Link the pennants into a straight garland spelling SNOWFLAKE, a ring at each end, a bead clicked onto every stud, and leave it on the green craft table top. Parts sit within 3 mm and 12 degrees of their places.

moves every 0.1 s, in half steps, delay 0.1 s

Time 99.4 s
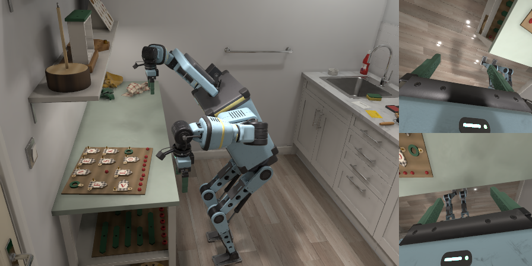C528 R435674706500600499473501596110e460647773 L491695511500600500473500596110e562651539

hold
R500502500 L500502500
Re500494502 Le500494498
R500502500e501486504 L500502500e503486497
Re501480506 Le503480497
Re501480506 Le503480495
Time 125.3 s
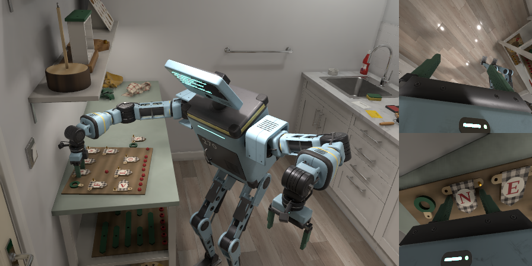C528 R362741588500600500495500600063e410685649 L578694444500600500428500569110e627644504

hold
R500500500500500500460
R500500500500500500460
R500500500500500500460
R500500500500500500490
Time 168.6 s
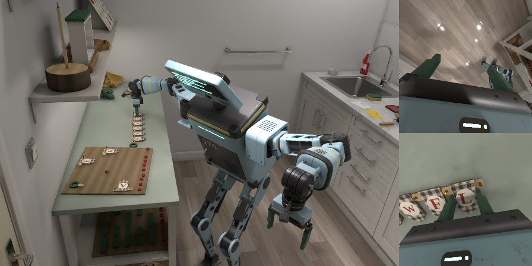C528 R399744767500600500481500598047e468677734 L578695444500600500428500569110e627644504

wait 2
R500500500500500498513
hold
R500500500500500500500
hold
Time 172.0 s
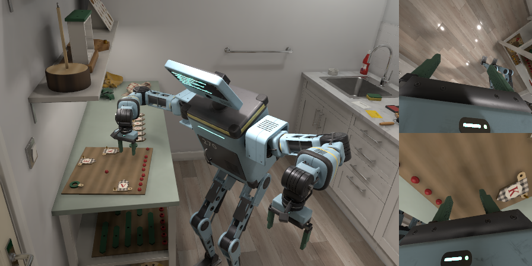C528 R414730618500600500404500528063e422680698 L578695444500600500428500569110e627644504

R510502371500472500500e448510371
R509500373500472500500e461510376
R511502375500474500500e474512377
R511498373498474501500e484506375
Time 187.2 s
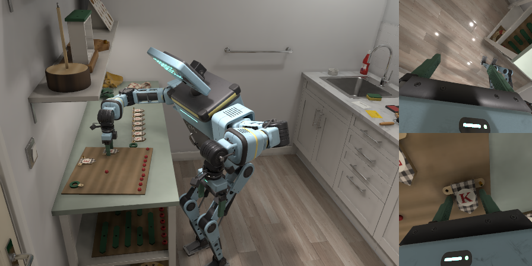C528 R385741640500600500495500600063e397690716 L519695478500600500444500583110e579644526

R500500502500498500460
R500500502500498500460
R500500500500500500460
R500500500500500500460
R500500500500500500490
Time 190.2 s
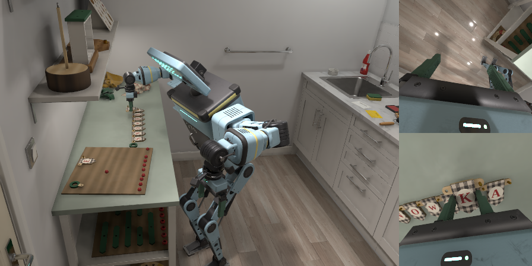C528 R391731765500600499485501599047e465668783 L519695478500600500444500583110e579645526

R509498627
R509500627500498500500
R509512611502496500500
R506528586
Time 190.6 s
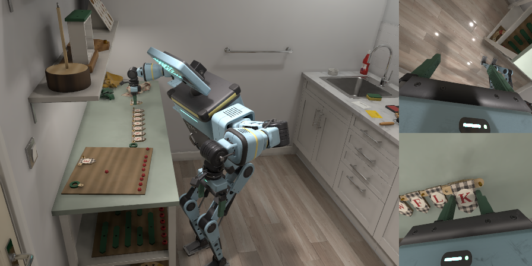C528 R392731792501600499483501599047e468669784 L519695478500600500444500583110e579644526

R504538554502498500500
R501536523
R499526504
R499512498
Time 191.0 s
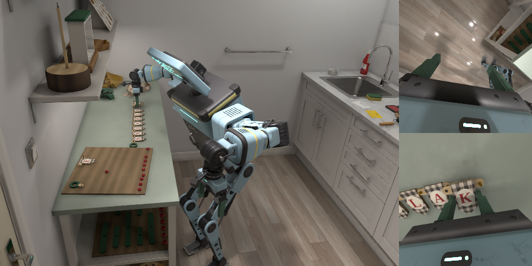C528 R393738802500600500482500598047e467671784 L519694478500600500444500583110e579644526

hold
hold
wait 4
R499504498
R499510496
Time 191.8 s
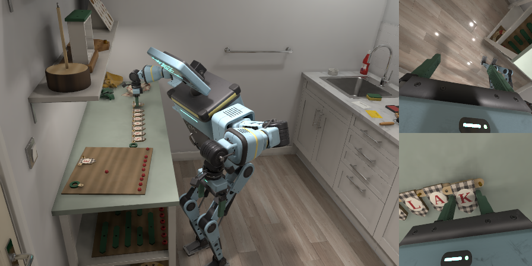C528 R393739802500600500482500598047e467671784 L519695478500600500444500583110e579644526

R499514498
R498516500e500510500
R500516500
R500514500
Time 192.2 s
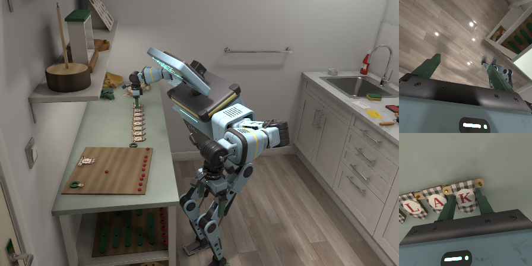C528 R392742801500600500482500598047e466672784 L519695478500600500444500583110e579644526

R500508500
hold
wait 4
R501500502
hold
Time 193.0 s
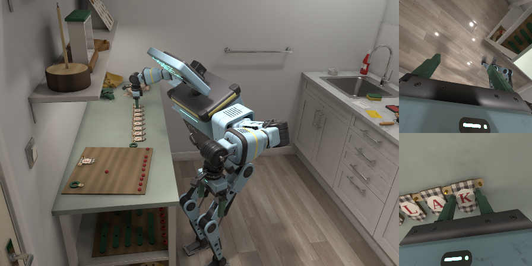C528 R392743801500600500482500598047e466673784 L519695478500600500444500583110e579644526

R502502500500500500513
R500502500
hold
hold
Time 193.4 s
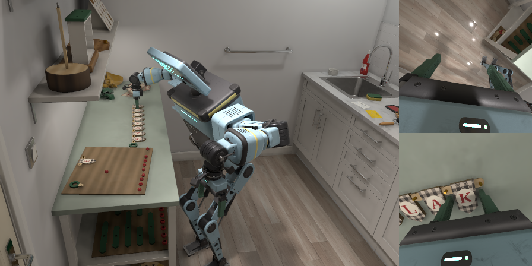C528 R393744801500600500482500598060e466673784 L519695478500600500444500583110e579644526

R500496500
R500486500
R500472498
R498448489500500500503
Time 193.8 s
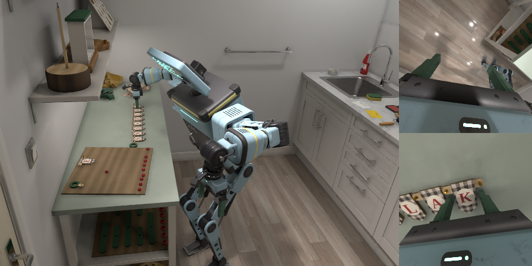C528 R393742801500600500482500598060e466672784 L519695478500600500444500583110e579644526

R494434474
R487450435
R479478396500502500500e496498499
R474496377500504500500
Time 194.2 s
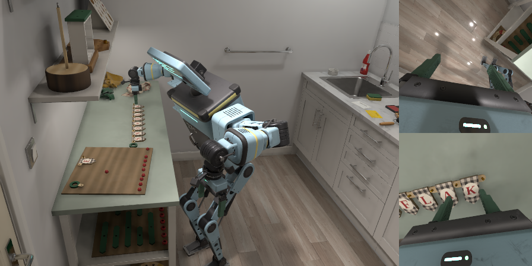C528 R392731795500600500482500598063e468669784 L519694478500600500444500583110e579644526

R473500372
R474500375498502500500
R476500375498502500500
R476502375e445512489
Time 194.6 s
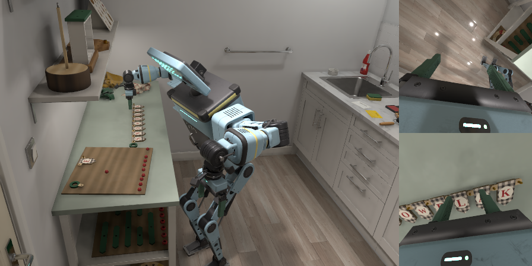C528 R387730768500600500484500599063e462669783 L519694478500600500444500583110e579644526

R475502373500502500500e434518484
R474500375500504500500e427516479
R474500375498504501500e424518474
R476502375
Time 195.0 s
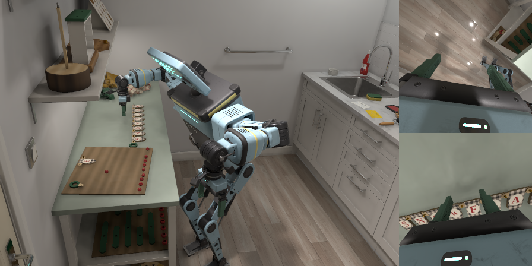C528 R382730741500600501486499599063e449672779 L519694478500600500444500583110e579644526

R474500375500502500500
R476502375500504500500
R474500375
R474500375
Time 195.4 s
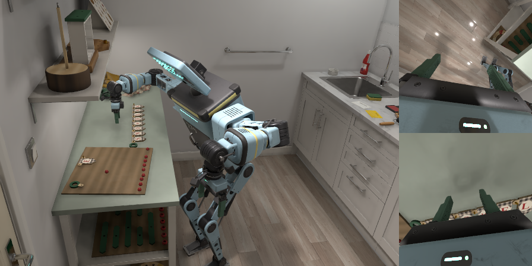C528 R378731714500600501488500599063e430676770 L519695478500600500444500583110e579644526

R476500375498502500500
R476500375500504500500
R475500373
R476502375500502502500e433512400
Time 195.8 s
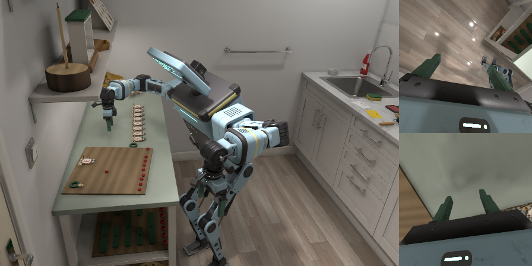C528 R373730687501600500490500600063e413682753 L519694478500600500444500583110e579644526

R476502377e443506400
R476500375498502501500
R476500375500504500500
R475498373
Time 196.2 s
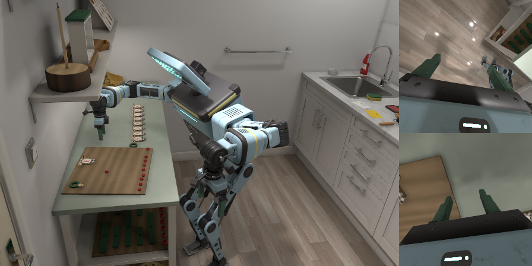C528 R369731660500600500492500600063e400684730 L519695478500600500444500583110e579645526

R476500375500502502500
R476500375498502501500
R475502379500502502500
R478506392500502502500e505490382
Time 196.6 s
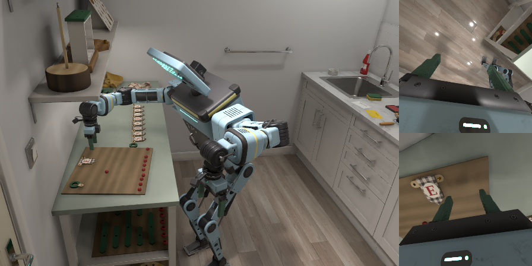C528 R364730633501600500494500600063e395685703 L519695478500600500444500583110e579644526

R482512411500502502500e511490400
R486520445
R493526476
R497518495
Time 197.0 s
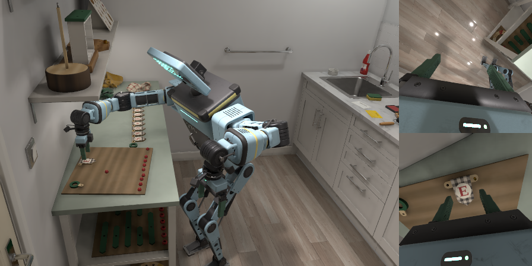C528 R361733614500600501495499600063e398684681 L519695478500600500444500583110e579644526

hold
hold
hold
hold
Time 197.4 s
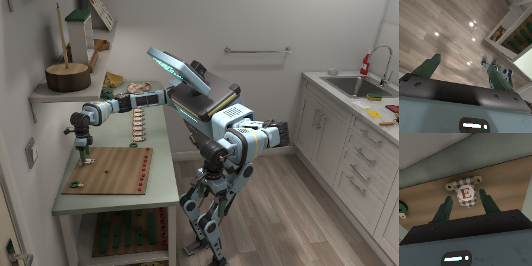C528 R361735613500600500495500600063e398685680 L519695478500600500444500583110e579644526

R500512502
R500524502
R500528502
R500526502
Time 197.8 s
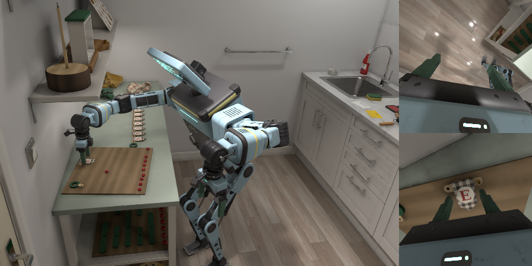C528 R361738613500600500495500600063e398686681 L519695478500600500444500583110e579644526

R500516500
R500506500
hold
hold
R500500500500500500460
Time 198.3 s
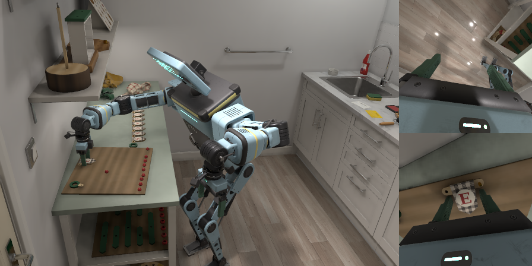C528 R361741613500600500495500600063e398688681 L519695478500600500444500583110e579644526

R500500500500500500460
R500500500500500500460
R500500500500500500460
R500500500500500500490
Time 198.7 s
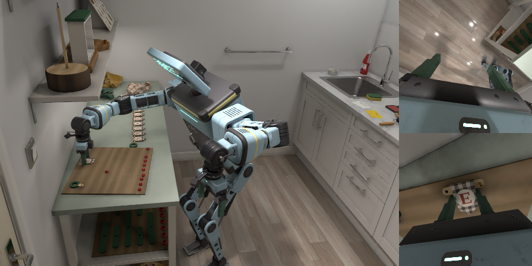C528 R361741613500600500495500600047e398688681 L519695478500600500444500583110e579644526

R500500500500500500490
R500492500500500500490
R500478500
R502462511
R505448530
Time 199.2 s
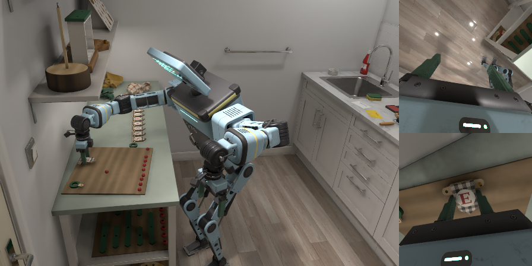C528 R361738613500600500495500600047e398687681 L519695478500600500444500583110e579644526

R510454562500498500500
R515474600e488490610
R518494623500498498500
R521500630
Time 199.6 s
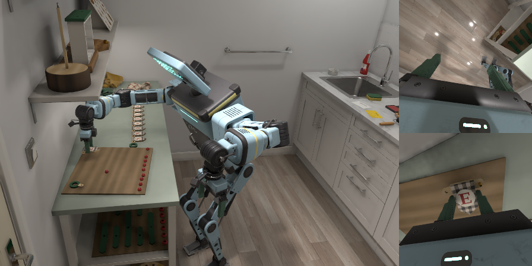C528 R363730629499600500494500600047e395684696 L519695478500600500444500583110e579644526

R523502631500498498500
R523500629500496498500
R523500629
R521502630500498498500
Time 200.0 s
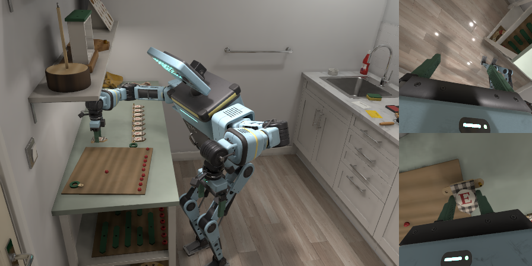C528 R367730657499600500492500600047e398685724 L519695478500600500444500583110e579644526

R521500628500498498500
R523500631500498498500
R521500628500498498500
R521500628500496498500
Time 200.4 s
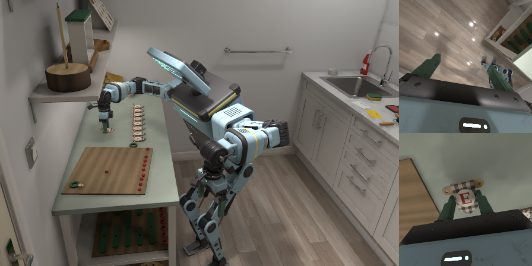C528 R371730685500600500491500600047e409683748 L519695478500600500444500583110e579644526

R521500628
R521500628
R521500628500498500500
R522498626e582478554
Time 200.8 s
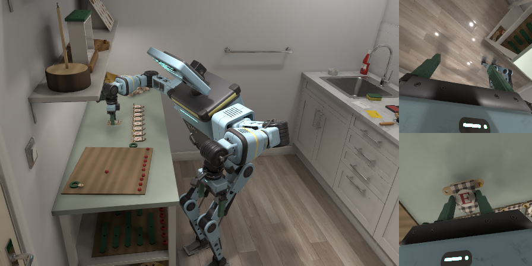C528 R374731712500600499489501599047e426677766 L519695478500600500444500583110e579644526

R521500628502498499500e582484546
R521500628502498499500e576484536
R523500629500498500500e573480530
R523500629500496500500e570484525
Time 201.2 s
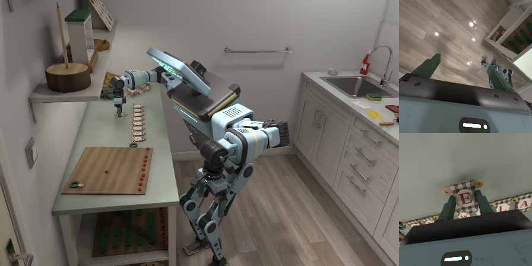C528 R378731740500600500487500599047e443673777 L519695478500600500444500583110e579644526

R523498629e561490519
R522498626
R521500628502498500500
R521500628
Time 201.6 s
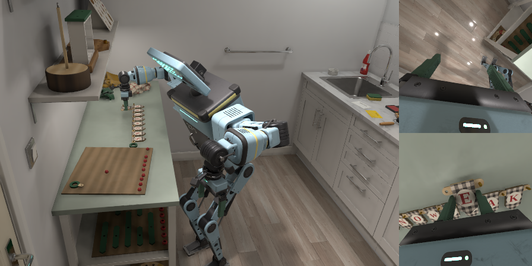C528 R382730767500600499485501599047e457670782 L519695478500600500444500583110e579645526

R521500628500498498500e519502505
R522498626500496498500e512506503
R522500626e504508501
R522500626502498500500
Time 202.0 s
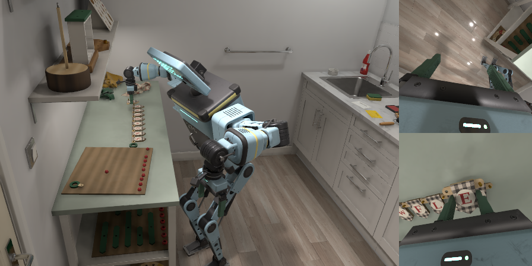C528 R386730795500600499483501599047e462670783 L519694478500600500444500583110e579644526

R518510613
R514526590502498500500
R507536557
R503536523
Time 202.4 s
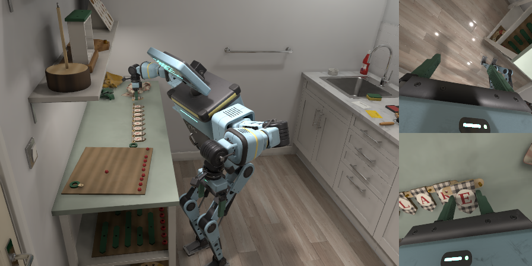C528 R389734817500600499482501598047e458672782 L519695478500600500444500583110e579644526

R499528504
hold
hold
hold
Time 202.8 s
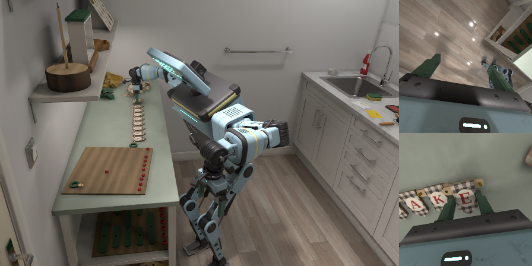C528 R389739819500600500482500598047e457674782 L519695478500600500444500583110e579644526

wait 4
R500506500
R499512498
R499516498
R498518500
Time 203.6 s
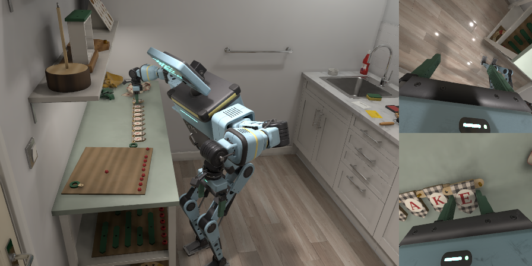C528 R389740819500600500482500598047e456674782 L519695478500600500444500583110e579644526

R500518500
R500514500
R500508500
hold
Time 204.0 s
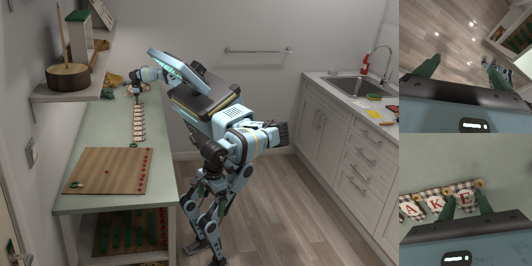C528 R389744819500600500482500598047e456675782 L519695478500600500444500583110e579644526

hold
hold
hold
R500502500500500498513
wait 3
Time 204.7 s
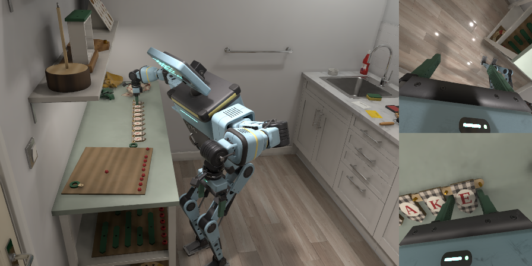C528 R389744819500600501482499598060e455675782 L519695478500600500444500583110e579644526

R500492500
R500482500
R500468500
R500452500
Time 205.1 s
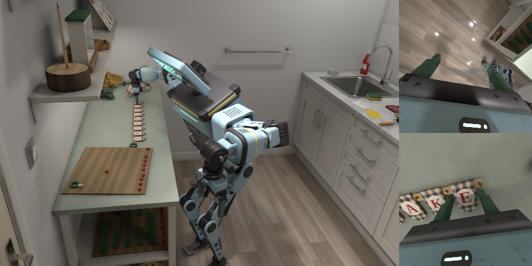C528 R389742819500600500482500598060e456675782 L519695478500600500444500583110e579644526

R500448500
R500458498
R500476500
hold
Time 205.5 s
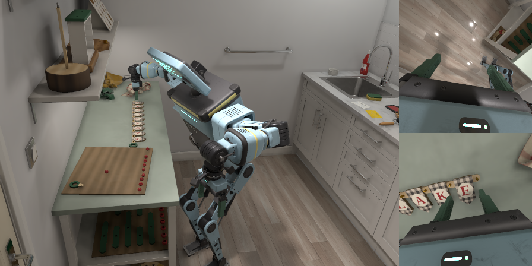C528 R389732818500600500482500598060e457672782 L519695478500600500444500583110e579644526

hold
hold
B501502502
B504508508
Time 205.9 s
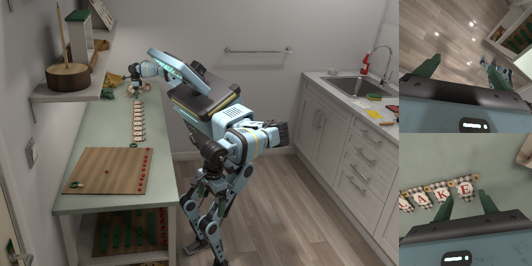C528 R389731819500600500482500598060e457671782 L519694478500600500444500583110e579644526

R500498498 B509516517
B513523526
R499496494500502500500 B516529532
B517532535
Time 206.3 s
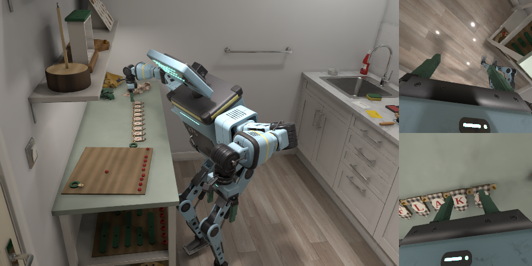C528 R381731802500600500476500597060e452671772 L530694470500600500439500579110e586644522

R500500500500500500500 B517533536
R502498500 B516531534
B515527530
B511520523
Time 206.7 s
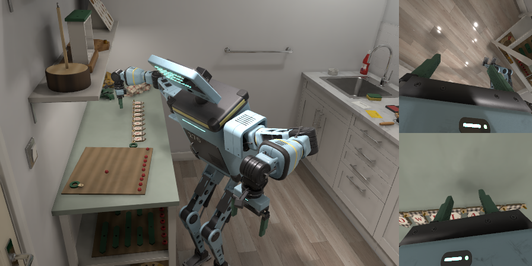C528 R369731770500600500467500594060e442671748 L552695455500600500431500572110e602644514

B507512514
R499504504 B503505506
hold
hold
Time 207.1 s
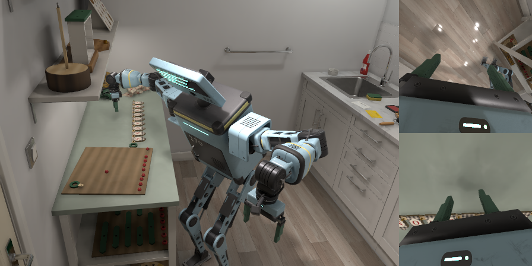C528 R365731759500600500463500593060e438671736 L560695451500600500428500570110e609644510

hold
hold
hold
hold
